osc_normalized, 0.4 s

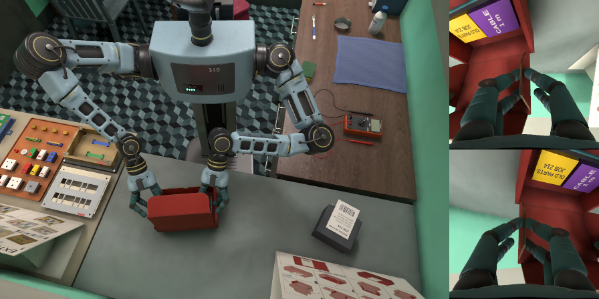R 494 -162 960, 63 22 -74, -33 94 0, 0, tips 20 -7 131, 19 7 131, -19 2 129, -19 -25 131. L 481 29 960, 65 -14 -74, 20 98 0, 0, tips 20 6 131, 19 -8 131, -19 -6 130, -19 25 131. Base. Camera 748 105 1834, -47 -4 -88, -3 100 -3

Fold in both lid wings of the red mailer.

[0.013, 0.078, 0.003, -0.011, 0.004, -0.141, 1.00, 0.000, 0.000, 0.000, 0.000, 0.000, 0.000, 0.000, 0.114, 0.044, 0.000, 0.000, 0.000, 0.027, -0.081, -0.003, 0.005, 0.005, 0.139, 1.00, 0.000, 0.000, 0.000, 0.000, 0.000, 0.000, 0.000, 0.008, 0.001, 0.000, 0.000, 0.000, 0.000, 0.000, 0.000]
